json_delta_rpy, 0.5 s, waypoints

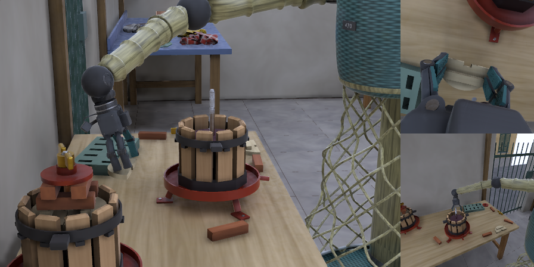R 915 -51 813, -25 16 -95, 53 85 1, 87. Base. Camera 1421 1436 1363, -42 -86 -29, -90 44 0

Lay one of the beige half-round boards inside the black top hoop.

{"arm": {"position": {"x": -20.4, "y": 20.6, "z": 123.8}, "rotation": {"roll": -0.1, "pitch": 0.7, "yaw": 3.7}, "grip": 0.69}}
